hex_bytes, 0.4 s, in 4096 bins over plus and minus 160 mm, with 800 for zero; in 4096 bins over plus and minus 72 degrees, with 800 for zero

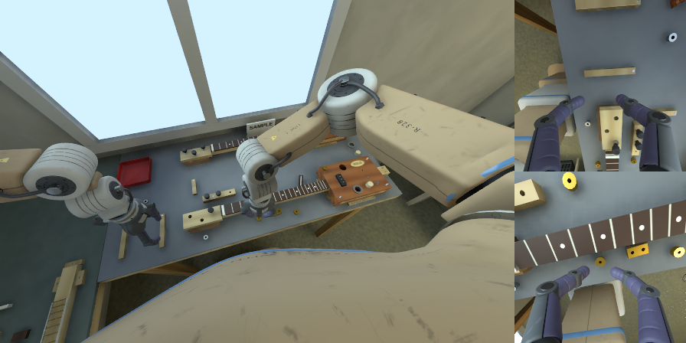R 7 593 196, 0 100 0, 100 0 0, 31, tips 0 -24 146, 0 23 147. L -311 546 139, 0 100 0, -25 0 97, 47, tips 0 32 146, 0 -32 146. Base. Head -14 57. Camera 647, 0 84 54, 100 0 0

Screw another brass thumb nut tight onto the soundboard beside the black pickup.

80B7FC8C9800800800C068008008008008008008008008008008008009F9800800800800800800800800800800800
